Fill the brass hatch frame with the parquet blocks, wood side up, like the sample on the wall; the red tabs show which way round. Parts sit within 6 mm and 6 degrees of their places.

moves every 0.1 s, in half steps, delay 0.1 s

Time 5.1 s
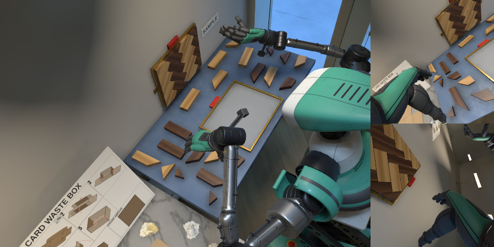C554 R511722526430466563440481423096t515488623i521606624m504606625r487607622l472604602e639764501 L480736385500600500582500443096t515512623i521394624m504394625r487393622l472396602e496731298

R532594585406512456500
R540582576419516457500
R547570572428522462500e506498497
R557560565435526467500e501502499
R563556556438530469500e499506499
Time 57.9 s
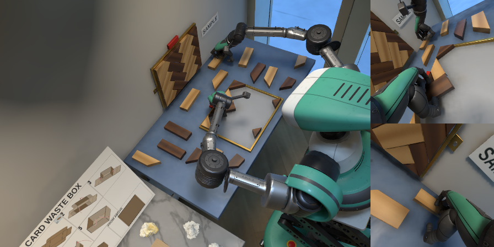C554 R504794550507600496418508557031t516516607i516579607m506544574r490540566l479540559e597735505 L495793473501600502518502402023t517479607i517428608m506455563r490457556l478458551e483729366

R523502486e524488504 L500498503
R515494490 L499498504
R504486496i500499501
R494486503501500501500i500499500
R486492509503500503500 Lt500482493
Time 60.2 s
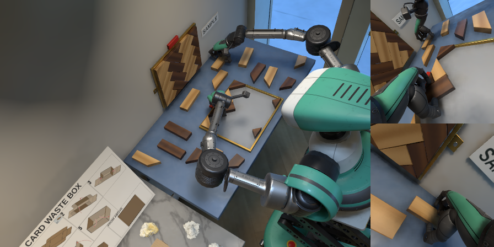C554 R500796553501600501418500557030t516516607i516578608m506544574r490540566l479540559e597736505 L495792473501600502518501402026t516481607i516426608m506455563r490457556l478458551e483730366

L467472473497490500500t500502500m500502507r500501503l501502503
L473482479m500502508r500502507l501502506
R501500499 L491492492500498500500m500500506r500500504
Lm500499504r500501503
L501500501m500499503r500500502l500500502
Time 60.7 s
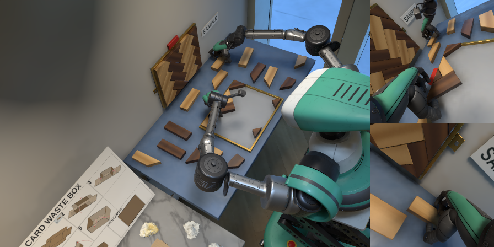C554 R500796553501600501418500557030t516516607i516578608m506544574r490540566l479540559e597737505 L490788469501600501522500403030t516484607i516422608m506457571r490459562l479461556e483728362

Lr500500502l500500502
Lr500500502
R501496499 Lr500500502
Ll500500501
Lr500501501
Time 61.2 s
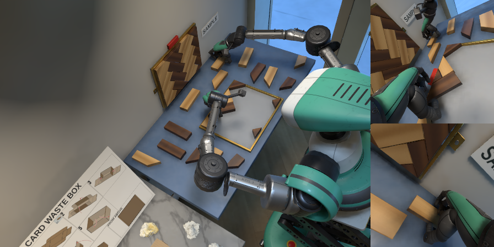C554 R500797553501600501418500557030t516516607i516578608m506544574r490540566l479540559e597737505 L490788470501600501522500403031t516484607i516422608m506456574r490459565l478461559e483728362

Lr500501501
Ll501500500
hold
Rt501505499i501495500 L490498490500496500500e500492492
R500500500t502509499 L470498476500492500500e497492477
Rt501505499i501495500 L446498458497484500500e494492460
Rt500503500i500495500 L423498441497478500500
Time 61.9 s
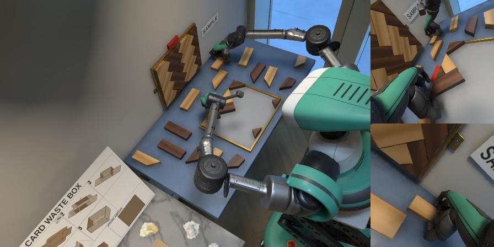C554 R501796553501600501418500557023t517521607i517574608m506544574r490540566l479540559e597736505 L486787466501600500526500404031t516484607i516422608m506456574r490460566l479461559e482727360

Rt500502499i501494498m500500499r500500499l500500499 L407498429497474500500
Rt500509498i501489496m500500497r500500497l500500497 L396498420496472499500e494502432
Rt501515495i503485493 L392498416496470499500e497504435
Rm500500497r500500497 L390498415496468499500e499504441
R500496500t502518494i503483493m500500497r500500497l501500498 L390500415496468499500e501506448
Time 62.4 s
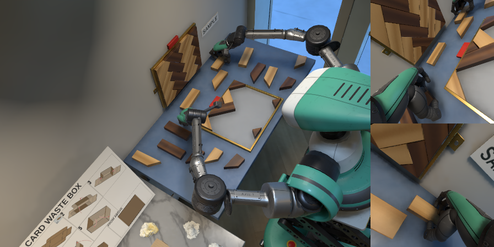C554 R500796553501600501418500557022t516521607i517572607m506544572r490540563l479540557e597736505 L460787446502600498550497413031t516484607i516422608m506456574r490460566l479461559e480728344

R500486500m500500497l501501498 L392498416496470499500e502506455
R500472500m500500497r500500497l500501498 L392500416496470499500e502512460
R500456500500498500500m500500497r500500497l500500498 L392498416497470500500e503508469
R504454484500494500500 L396504417497470500500e503506477
R510462462500488500500m500500497r500501498l500500498 L405508426497472500500
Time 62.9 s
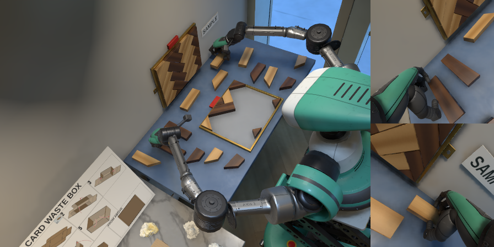C554 R500790553501600501417500556022t517521607i517572607m506544567r491540559l479540554e597735505 L431788424505600496572494431031t516484607i516422608m506456574r490460566l479461559e481730332

R516470432500478500500 L420506441499478499500
R523480405499466499500m500500497r499501498l500501498e555486507 L444508457499484499500
R529486385499460499500 L467504473497490500500
R533494372499456499500 L483502486499494501500
R534500365500452500500m500501499r500502499l500501499
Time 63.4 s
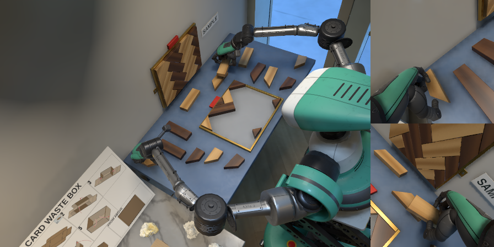C554 R505785530501600501406501533022t517521607i517572607m506544563r490541557l478541552e609731506 L415790411507600495582491443031t516484607i516422608m506456574r490460566l479461559e481732330

R534502363499452499500e544502501 L499500499
R531506368499454499500
R529510380499458499500
R525512401499466499500
R518512428497474500500
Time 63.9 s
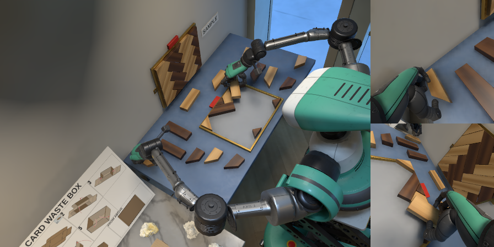C554 R513786497501600502400501493023t517521607i517572607m506545563r490542556l478542551e620733506 L415790411507600495582492444031t516484607i516422608m506456574r490460566l479461559e481732330

R511510455497484500500
R505504477499492499500
R503500491499496499500
R501500496
hold
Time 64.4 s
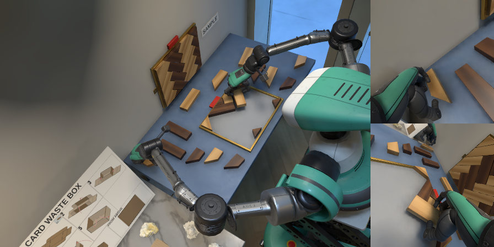C554 R515788488501600501402501482023t517521607i517572607m506545563r490542556l478542551e621734507 L415790411506600495582492444031t516484607i516422608m506456574r490460566l479461559e481732330

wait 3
R497506503497500500500 L504506499
R496512507 L508514497499500501500
R497518506497500500500t500518493r500501500 L506518497
R499520501 L501514499
R501518499 L500510500
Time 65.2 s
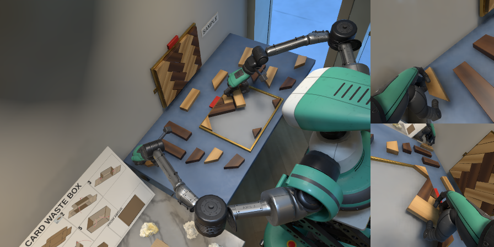C554 R514790489501600499402501482023t517521607i517572607m506545563r490543556l478542551e620735507 L416792411506600495582492444031t516484607i516422608m506456574r490460566l479461559e481733330

R501514499 L501506499
R499508501e497496500 L510502493
R496502501 L521502487
R494500503 L534502477
R494498503 L541502470e512492459
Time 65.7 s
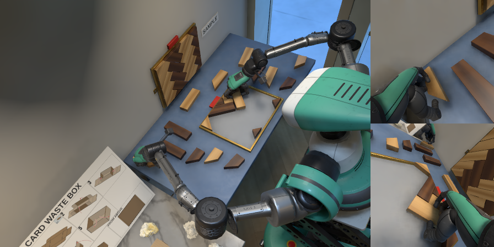C554 R514794489501600499402501482023t517521607i517572608m506545563r490543556l478542551e620735507 L418793410505600495582493444031t516484607i516421608m506456574r490460566l479461559e481734327

L535502473
R497498500 L525500483
L514494491i500501500
L506486497
L500484500
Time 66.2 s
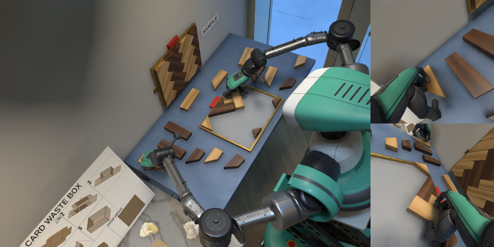C554 R513794489501600499402501482023t517521607i517572608m506545563r490543556l478542551e619735507 L425793404505600495582493444031t516484607i516421608m506456574r490460566l479461559e484733319

L500488500
L500494500
hold
hold
hold
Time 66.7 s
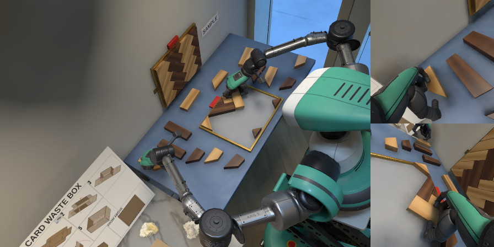C554 R513794489501600499402501482023t517521607i517572608m506545563r490543556l478542551e619735507 L425791404506600495582492444030t516484607i516422608m506456574r490460566l479461559e484732319

R500500500t500509497i502491497 L499496501500488500500t500499500
Rt500499500i500499500 L496494501501474501500
Ri500501500 L494494503501460501500
Rt499498500i499502500 L493496504501448501500
R500492500t500497500i500503500 L494498506500440503500e492482537
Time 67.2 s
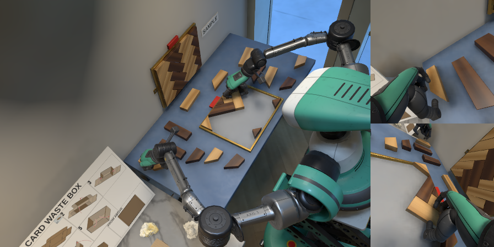C554 R513794490501600499402501482023t517520607i517572608m506545563r490543556l478542551e619735507 L424790405506600497593493463029t516483607i516422608m506456574r490460566l479461559e483731321

R503484500500498500500t499496500i499505500m500499505r500498503l500498504 L493500504501434504500e492480545
R514476503500486500500m500499506r500497504l500499503 L492498506500432506500
R527470507500472500500m500500506r500499505l501498506 L490496507499432504500
R543478511500456500500m500500506r500499503 L493500507499432504500
R554484514500444500500m500500506l500500503 L493500507500432503500
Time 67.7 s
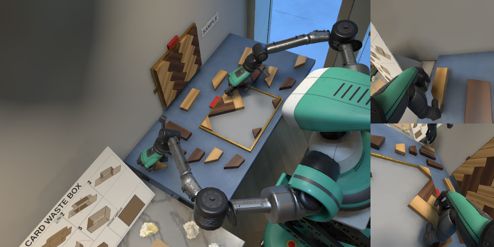C554 R517789491501600499405501469030t516516607i516577608m506544569r490541560l478540555e621735507 L422789406503600500597497522029t516483607i516422608m506456574r490460566l479461559e481728333

R562492516500434500500r500500502l500500502 L492500506500432503500e498496574
R565498516500428500500r500500502l500500502 L490500507499434504500
R568500516500426500500l501499502 L492502506497438503500
R569500518499426499500r500500502e503502500 L494506506497446503500
R569500518500424497500r500500502 L496504504499458501500
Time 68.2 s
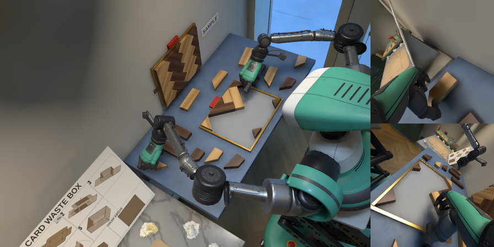C554 R534787494500600500441500419030t516516607i516577608m506544574r490541563l479539559e627739507 L420790408500600501568500573029t516483607i516422608m506456574r490460566l479461559e481729352

R569500515501424499500r500500502 L497504503499472501500
R569500515501426499500 L497502500499484501500
R569500518500426497500
R569500518500426497500e497494500 L500498500500498500500
R569502518500426497500
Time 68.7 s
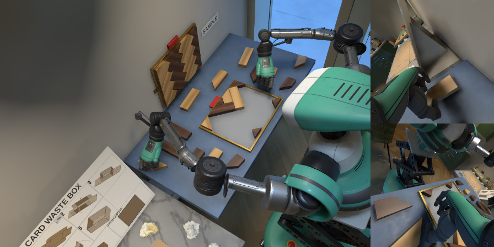C554 R552787499500600500505500400030t516516607i516577608m506544574r490540565l479539559e627740507 L419791409499600499553501585029t516483607i516422608m506456574r490460566l479461559e482732361

R569502518501426499500
R568506516503426497500
R564512515503430497500e517500497
R557518514500438497500e517484497
R545516511500454497500e516476496
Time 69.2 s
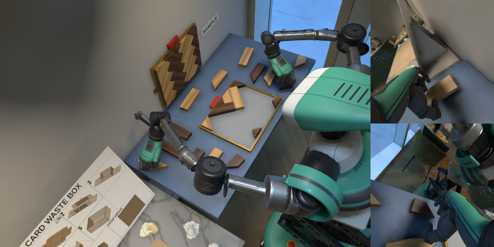C554 R569789503500600500564500423030t516516607i516577608m506544574r490540566l479539559e630740506 L419791409499600500553501585029t516483607i516422608m506456574r490460566l479461559e482732361

R531514508503468497500e511480497
R516508504501482499500e506488497
R508506500501492499500e501496501
hold
hold
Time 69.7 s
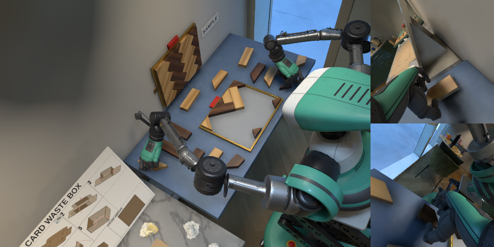C554 R575792504501600500579500438030t516516607i516577608m506544574r490540566l479539559e633736505 L419791409499600500553501585029t516483607i516422608m506456574r490460566l479461559e482732361

R500498500500500500500
hold
hold
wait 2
L493500504500500497500
L489502509500498497500
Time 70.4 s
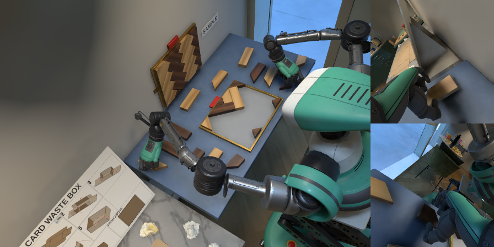C554 R575791504501600500579499438030t516516607i516577608m506544574r490540566l479539559e633736505 L419791409499600500553501585029t516483607i516422608m506456574r490460566l479461559e482732361

L492508509
L497512503
L500516500
L501516499
L501514499
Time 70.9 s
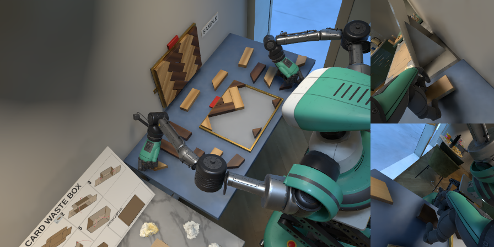C554 R575791504501600500579499438030t516516607i516577608m506544574r490540566l479539559e633736505 L417794410500600500552500585029t516483607i516422608m506456574r490460566l479461559e482734365

L500508500
hold
L500500500
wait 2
Lt501494500i501504500
L501502499
Lt501495499i501505500
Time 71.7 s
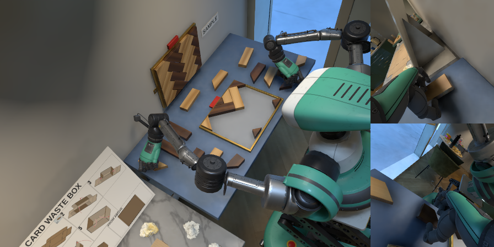C554 R575791504501600500579499438030t516516607i516577608m506544574r490540566l479539559e633736505 L417795410500600500552500585028t516483607i516423608m506456574r490460566l479461559e482735365

L500500500t500499500i500505500
Lt500497498i501506498m500500499r500500499l500500499
Lt500490497i501511496m500500497r500500497l500500497
Lt501484495i503515493
L501496499i502514494m500500497r500500497
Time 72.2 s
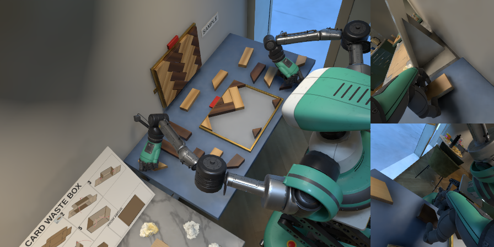C554 R575792504501600500579499438030t516516607i516577608m506544574r490540566l479539559e633736505 L417796410500600499552500585022t516479606i517428607m506456573r490460565l479461558e482735365

L501488499t502483495i503516494m500500497r500500497l501499498
L500478500m500500497l501499498
L500466500m500500497r500500497l501499498
L504458501500502500500t501482494m500500497r500500497l500500498e503476500
L518460510500506500500e504472490
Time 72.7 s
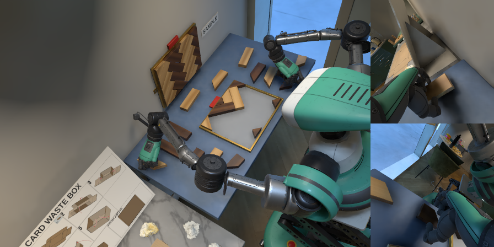C554 R575791504501600500579499438030t516516607i516577608m506544574r490540566l479539559e633736505 L417791410500600500552500585022t517479607i517428608m506456568r490460560l479460555e482732364

L540468522500514500500m500500497r500499497l500500498e501472484
L564476535500522500500e500472480
L582482547501526499500e503472480
L595490554501532499500m500499498r500499499l500499499e503476491
L602498559499534499500e506482494
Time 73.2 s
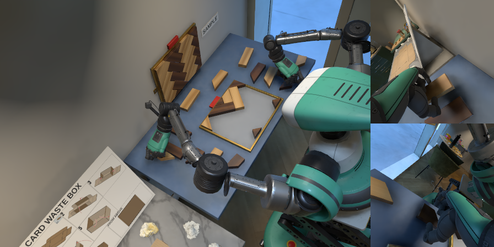C554 R575791504501600500579499438030t516516607i516577608m506544574r490540566l479539559e633736505 L430784417500600500564500577022t517479607i517428608m506456564r490459557l479460552e483726360

L605496559500534500500e507482504
L607500560500534497500r499499499l500499499e509484514
L605496561501536499500
L605502559499536499500
L604498560501536499500
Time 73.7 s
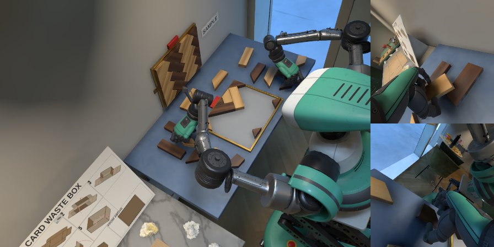C554 R575792504501600500579499438030t516516607i516577608m506544574r490540566l479539559e633737505 L457784433500600500585500553022t517479607i517428608m506455563r490458556l478458551e485722363

L604502557501534499500e517490539
L598506554501532499500e519492541
L587506549500528500500e519496541
L565510536499522499500e514502534
L543508525500516497500
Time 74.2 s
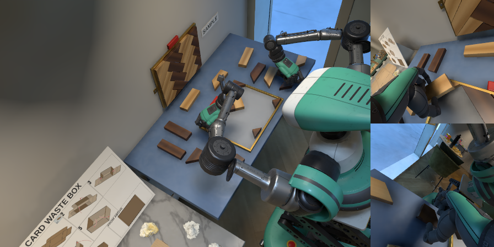C554 R575792504501600500579499438030t516516607i516577608m506544574r490540566l479539559e633736505 L483785448500600500597500525022t517479607i517428608m506455563r490458556l478458551e489720373

L523504514501508499500
L511502506
hold
hold
hold
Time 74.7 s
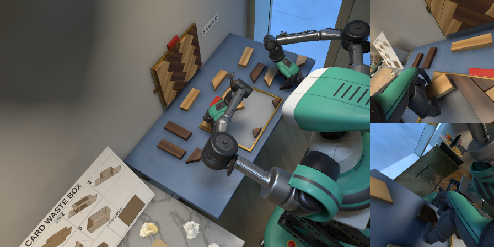C554 R575791504501600500579499438030t516516607i516577608m506544574r490540566l479539559e633736505 L489786452500600500598500518022t517479607i517428608m506455563r490458556l478458551e491721376

L499498499500502500500
hold
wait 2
R501506496500498500500 L499506501501498496500
R504514493497496500500 L497512500503498494500
R503520494 L497518500
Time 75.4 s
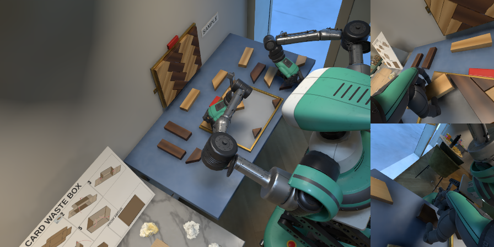C554 R575792504501600500579499439030t516516607i516577608m506544574r490540566l479539559e633736505 L489787452501600500598499518022t517479607i517428608m506455563r490458556l478458551e490721376

R500518497 L500518500
R501514499 L500518500
R501508499 L500514500
L497508500
R500500500 L496502501
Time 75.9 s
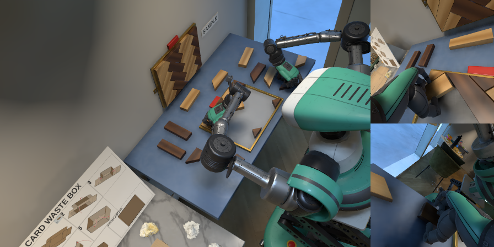C554 R575796503501600499580499440030t516516607i516577608m506544574r490540566l479539559e633737505 L489792452503600501598497518022t517479607i517428608m506455563r490458556l478458551e489724376

L493500501
L493498501
L494498500
L497498500
hold
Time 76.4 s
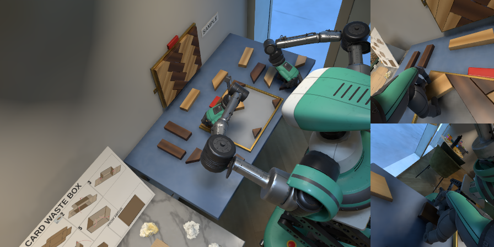C554 R575796503501600499580499440030t516516607i516577608m506544574r490540566l479539559e633737505 L487792452503600501598497518022t517479607i517428608m506455563r490458556l478458551e489724376

hold
R499500499t500502499i500497500 L500500500t501487495i501512495r500499500
Rt501504499i501495500 Lt500495499i500504499
Rt501505499 Lt500501500i500499500r500501500
R501500499t501505500i501495500 Lt500502500r500501500
Rt499500500i500499500 L501490499t500503500i501498500
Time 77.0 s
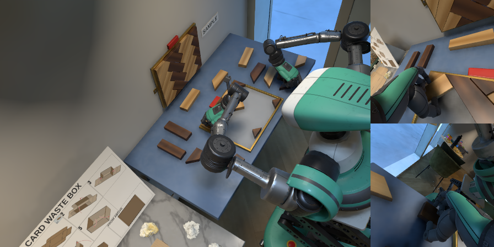C554 R575796503501600499580499440024t517519606i517573608m506544574r490540566l479539559e632737505 L487792452503600501598497518023t517479607i517427608m506455563r490458556l478458551e489724376

Rt500505499i501494498m500500499r500500499l500500499 L499480499t499504500i500496500m500500501r500500501l500500501
R500500500t500511497i501488495m500500497r500500497l500500497 L482474496501510499500t499504500i499495500m500501505r500500503l500502504
R500498500t501516495i502484493l501500497 L462472493500524497500m500500506r500501503l501503504e488482460
R500490500m500500497r500500497 L440476486500538497500m500500506r500501507l501501503
R500480500t502517495i503483494m500500497r500500497l501501497 L423484484500548497500m500500506l501502503
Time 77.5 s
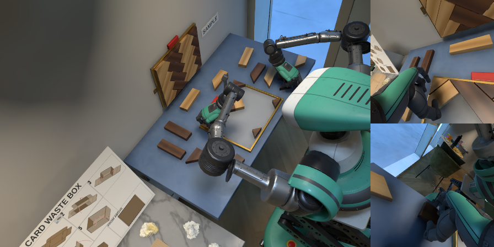C554 R575796503501600499580499440022t516520606i517572607m506544571r490540563l479539557e632737505 L482787451504600500600496507030t516484607i516422608m506456568r490459559l478460554e488722372

R500468500i503483493m500500497 L412494481500556497500m500501505l501501503
R499458499501502499500m500500497r500500497 L406502481499558496500m500501504r500500502l501501503
R494460500501514499500m500500497r499500497l500500498e499474496 L409510481500556497500r500500502e481522437
R487468499500528500500e497476497 L419516482500550497500l500500502
R482476499500544500500m500500497r500501498l500500498e500486497 L439516488500540497500
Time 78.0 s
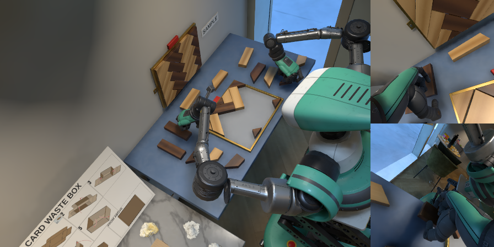C554 R574788503501600499576499435022t517520607i517571608m506544567r490540559l479540553e633734505 L458787446507600496591492458030t516484607i516422608m506457574r490460565l479461558e482725354

R476484499500556500500 L459514493501528499500
R470492499500566500500m500500497r500501499l500501499 L479510496500514500500
R469496497500570500500 L491504497500506500500
R470498496500572500500t501518493m500501498r499501499l500501499 L497500500
R470500496499572501500
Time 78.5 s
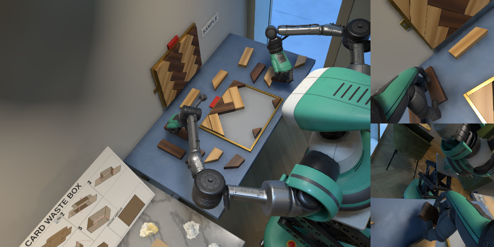C554 R567785503502600499530499405022t517520607i517571608m506544563r490541557l478541552e634734504 L451790445508600495581491443030t516484607i516422608m506457574r490460566l479461559e480729349

R467500496500572503500
R467498496501574501500
R469498497500574500500
R469498497500572500500 L501498499
R469500497501572501500
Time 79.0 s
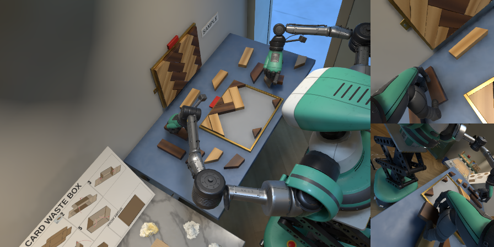C554 R558785502502600499464499407023t517521607i517572608m506545562r490542556l478541551e641738503 L451790445508600495581491443030t516484607i516422608m506457574r490460566l479461559e480729349

R469500495501572501500
R469498495501574501500
R467498496501574501500
R469500497501572501500
R469500497500572500500
